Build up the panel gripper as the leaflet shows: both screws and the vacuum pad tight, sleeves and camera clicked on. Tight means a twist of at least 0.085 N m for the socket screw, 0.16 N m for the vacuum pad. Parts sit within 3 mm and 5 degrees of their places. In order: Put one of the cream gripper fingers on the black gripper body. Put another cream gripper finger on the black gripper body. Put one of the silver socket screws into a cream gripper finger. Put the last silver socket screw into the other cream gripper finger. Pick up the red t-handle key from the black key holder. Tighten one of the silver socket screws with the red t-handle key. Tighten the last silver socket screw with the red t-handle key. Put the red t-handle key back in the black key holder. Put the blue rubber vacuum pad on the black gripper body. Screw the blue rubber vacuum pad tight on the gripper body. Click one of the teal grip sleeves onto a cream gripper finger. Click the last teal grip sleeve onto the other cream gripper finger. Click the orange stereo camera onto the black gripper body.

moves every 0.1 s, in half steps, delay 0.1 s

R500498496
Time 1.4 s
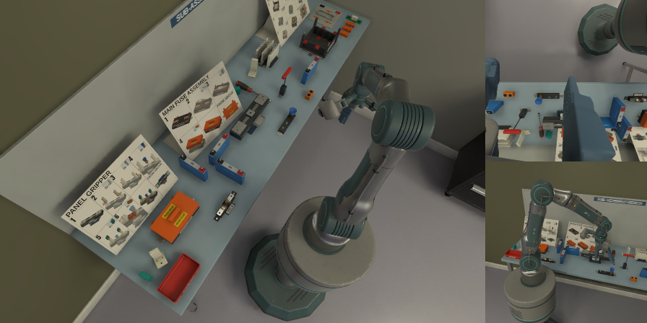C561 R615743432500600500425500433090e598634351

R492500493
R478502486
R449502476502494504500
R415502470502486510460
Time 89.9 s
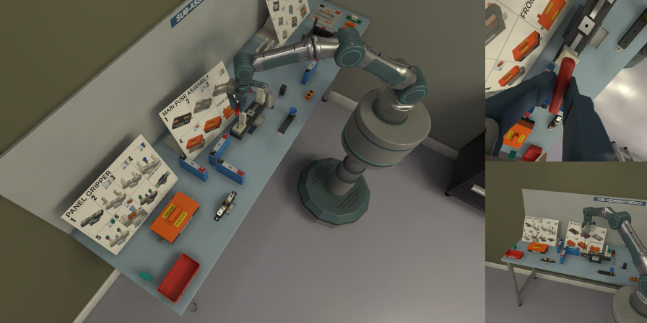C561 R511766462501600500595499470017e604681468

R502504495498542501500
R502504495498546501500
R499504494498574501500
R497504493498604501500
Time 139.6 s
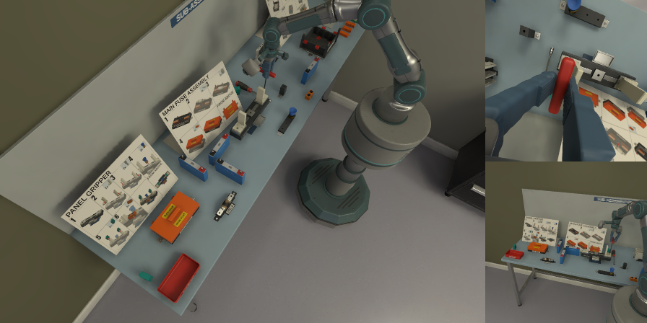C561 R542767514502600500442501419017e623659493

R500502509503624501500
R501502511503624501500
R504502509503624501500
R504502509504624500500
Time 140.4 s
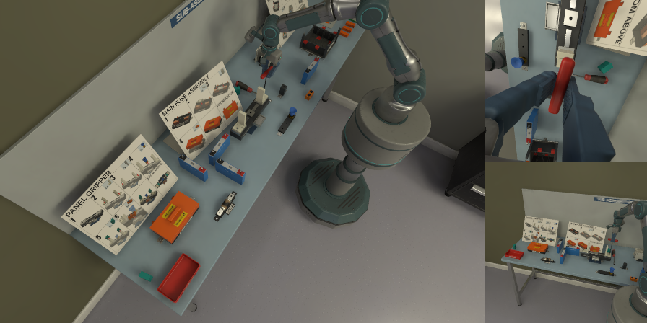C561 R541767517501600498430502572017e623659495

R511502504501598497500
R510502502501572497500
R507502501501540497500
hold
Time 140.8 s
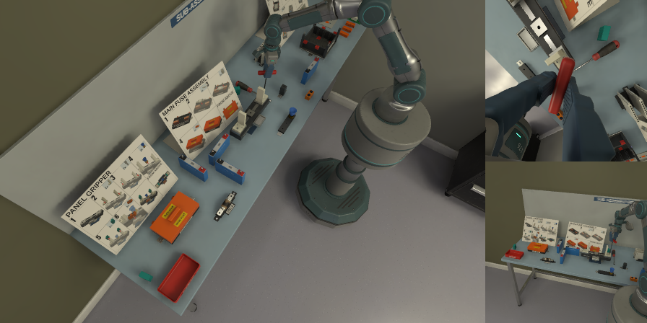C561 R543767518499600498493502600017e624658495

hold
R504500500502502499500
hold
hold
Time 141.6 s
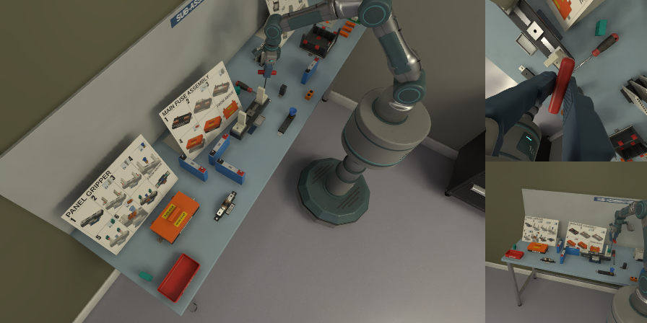C561 R543767518499600498499502600017e625658495

R496494497500416500500
R496498495500392500500
R497498493501380502500
R498496492501378502500
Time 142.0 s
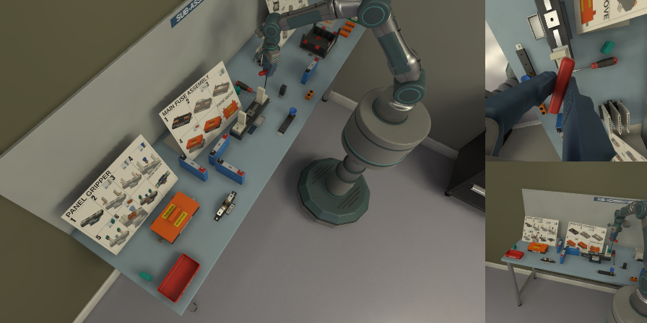C561 R542766518501600498447502585017e623659495

R501494493499378503500
R501496493498378501500
R503496492498378501500
R505498491500378500500
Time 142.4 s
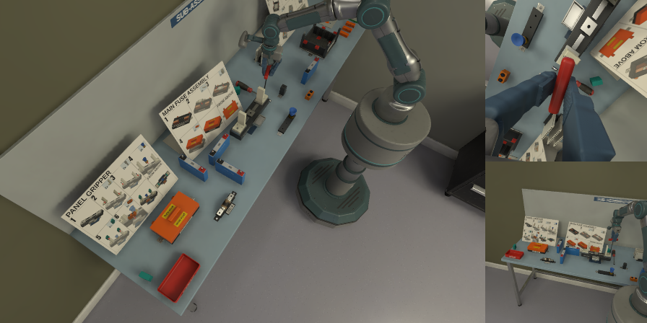C561 R541766516502600499401502514017e623659494

R507498492500378500500
R510496493500378500500
R511496495500378500500
R511496495500378500500
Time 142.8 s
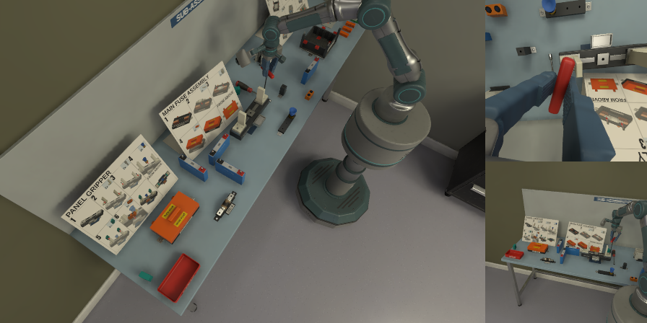C561 R542766515502600501426502433017e623658493

R510498498499376498500
R511498499499376498500
R512498503499378498500
R513496505500378500500
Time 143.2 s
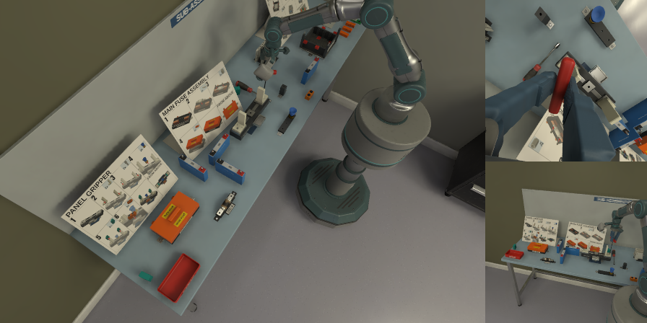C561 R543766514501600502505502400017e625657492

R510496506500376500500
R507496506500376500500
R507498506499378498500
R506498508502378499500
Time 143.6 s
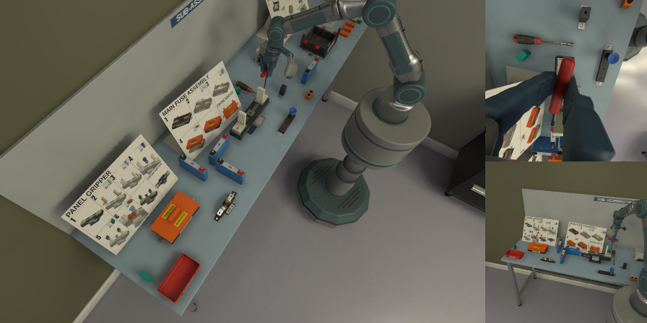C561 R545766515499600501580502440017e627656492

R504498509502376499500
R503496507500380500500
R501496506500402500500
R500498504501428502500
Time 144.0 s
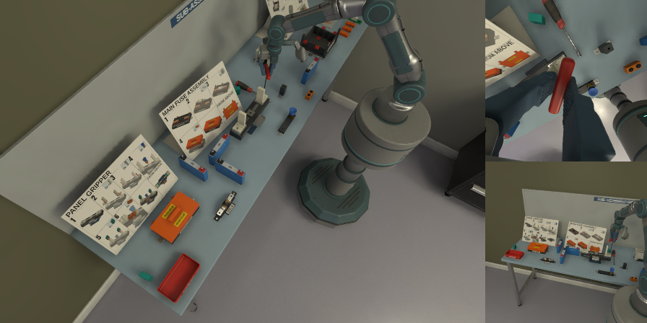C561 R545766517499600500597501523017e627656493

R501498502501460502500
hold
R504496500
R504498500500500500500
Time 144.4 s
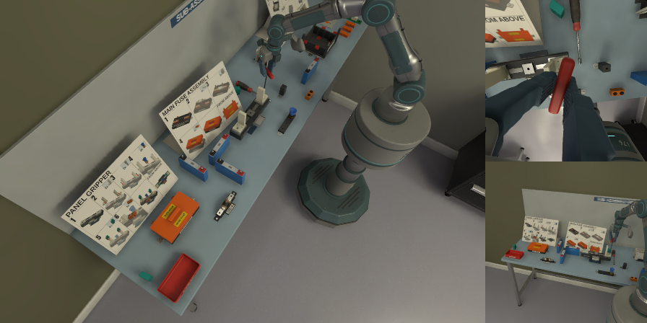C561 R545766517498600500584502554017e627656494

R504504500
R503508501
R503506501
hold
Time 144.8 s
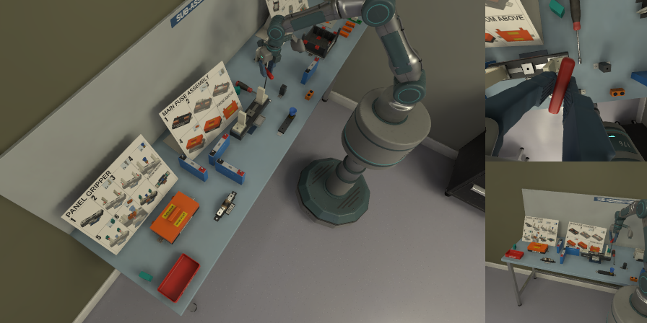C561 R545767517498600500584502554017e626656494

hold
R504500498500524500500
R505500496500552500500
R506500493502584499500
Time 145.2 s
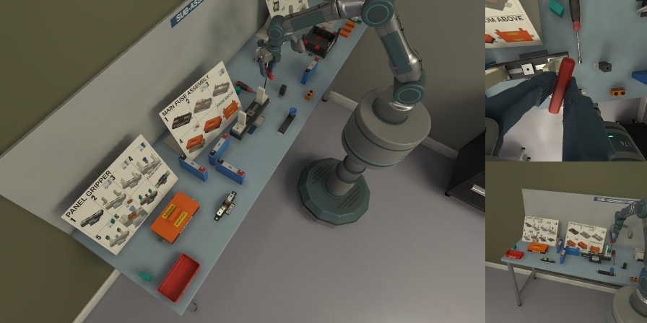C561 R545767517498600499587502549017e626657494

R506502493500608500500
R503502492500622500500
R501502493501624502500
R501502493501624502500
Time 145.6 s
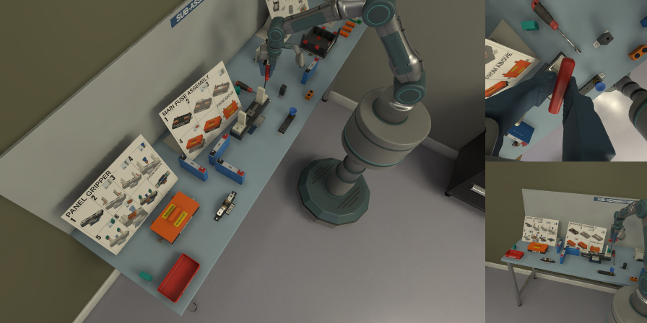C561 R545767516499600501598501481017e626656493

R499502494501624502500
R497502495501624502500
R496502495501624502500
R495502498501624502500
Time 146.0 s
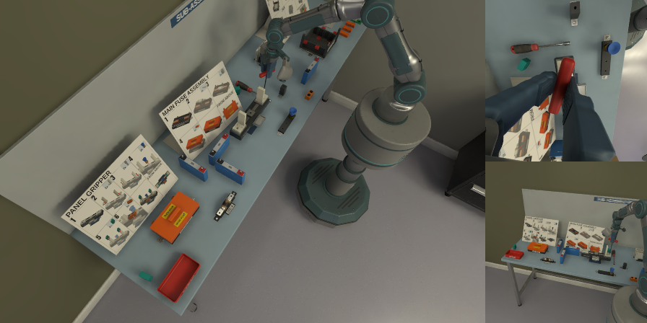C561 R544767514500600502548501413017e625657492

R494502501501626502500
R495502503501626502500
R495502504501624502500
R498502505503624501500
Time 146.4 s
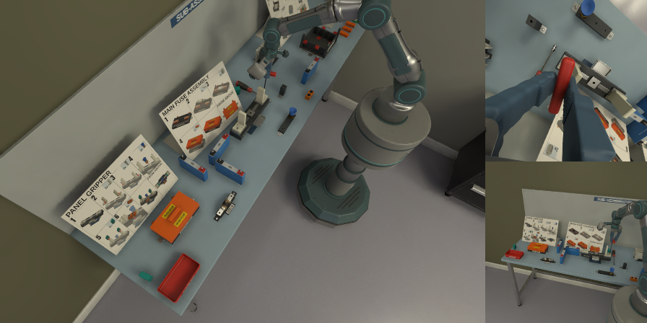C561 R542767514502600501463502407017e623659492

R499502507503624501500
R500502509503624501500
R502502510503624501500
R502502510504624500500
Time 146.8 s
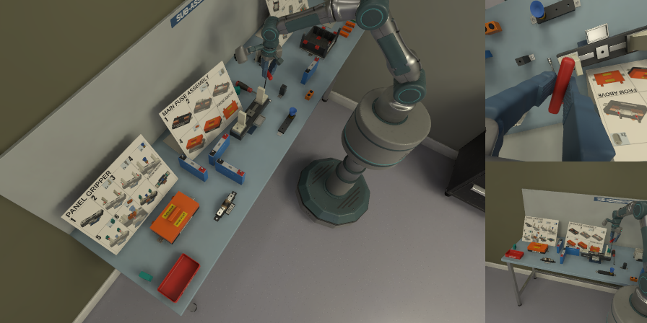C561 R541767515502600499405501469017e622660494

R504502509504624498500
R507502510504624498500
R509502509502626499500
R512502507502626499500
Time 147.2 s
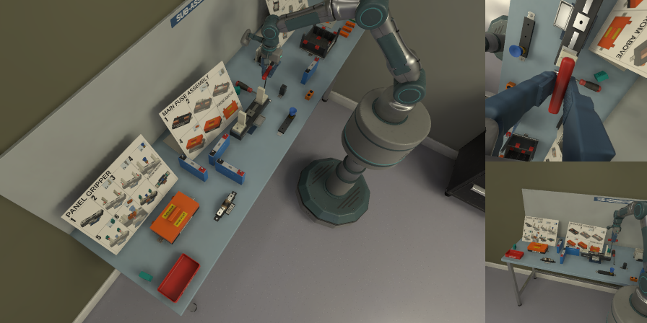C561 R541767517501600497415502553017e622660495

R512502506502620499500
R511502504503600496500
R509502500503574496500
R507502501501540497500
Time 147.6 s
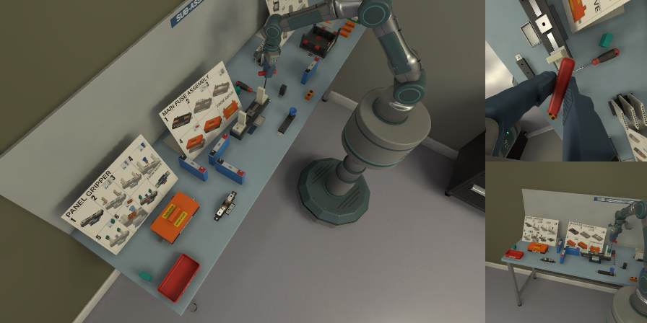C561 R543767518499600497482502598017e624658495

hold
hold
hold
R504494498502500499500
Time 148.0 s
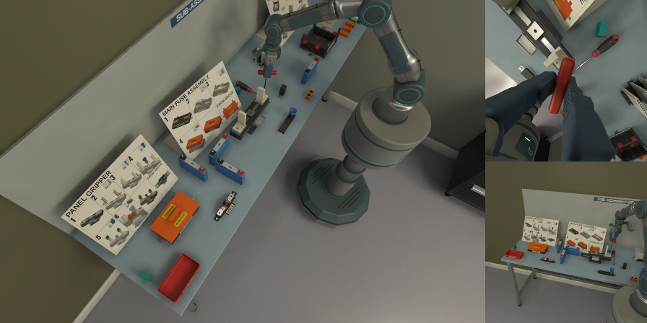C561 R543767518499600497499503600017e624658495

R504488498502496499500
R504486498502476499500
R502490499500450500500
R498494496500418500500
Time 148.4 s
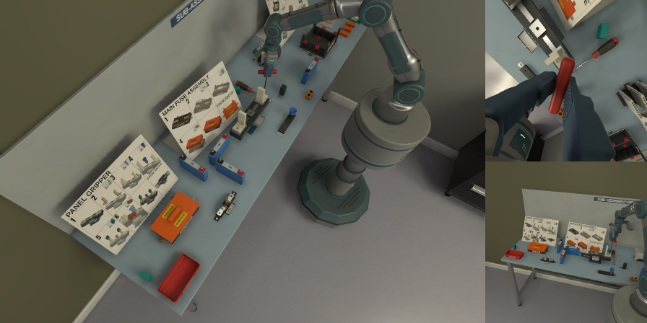C561 R543766518499600498488502599017e625658495

R496496495500392500500
R497496493501380502500
R499496494499378503500
R501496493499378503500
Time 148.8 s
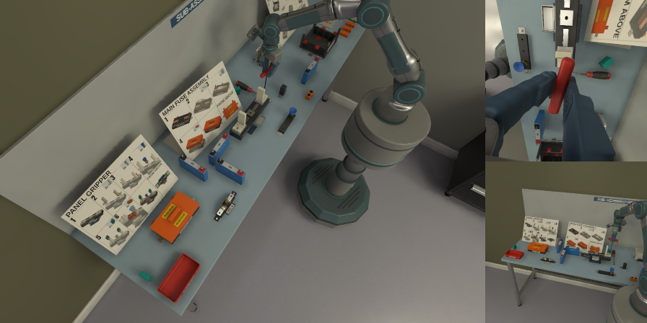C561 R542766517501600498423502563017e623659495

R501496493498378501500
R503498492500378500500
R505498491500378500500
R507498492500378500500
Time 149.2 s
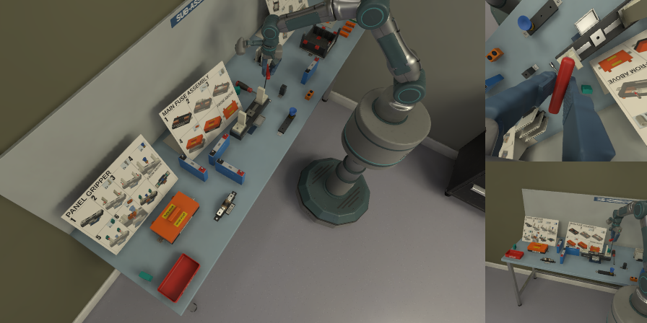C561 R541766516502600499402502481017e623659494

R510496493500376500500
R511496495500376500500
R512496497500378500500
R511498499499378498500
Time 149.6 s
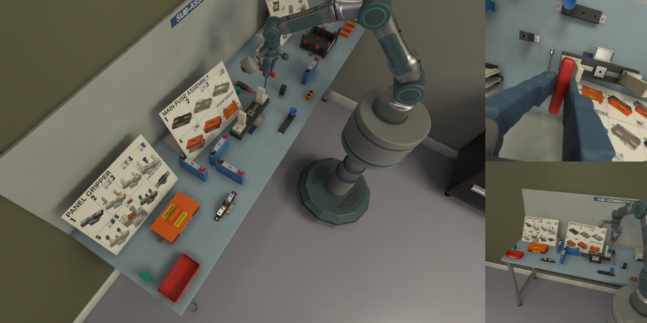C561 R543766514501600501452502412017e624658492

R511498499499378498500
R512496501499376498500
R512496503500376500500
R510496506500378500500
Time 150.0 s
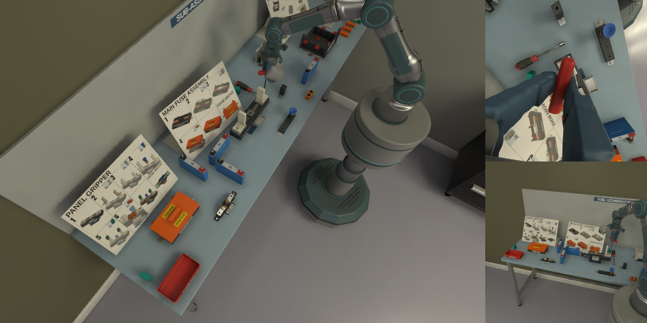C561 R544766514501600502537502407017e625657492

R508496507500378500500
R508498507501378497500
R506498508502376499500
R503498507500376500500
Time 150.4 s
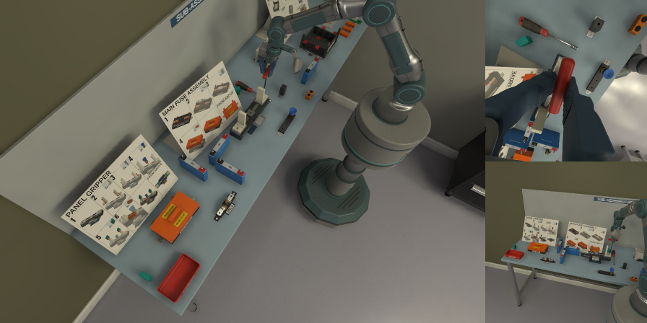C561 R545766516499600502595501469017e627656493

R502496508500380500500
R501496506500402500500
R500498504501428502500
R501498502501460502500
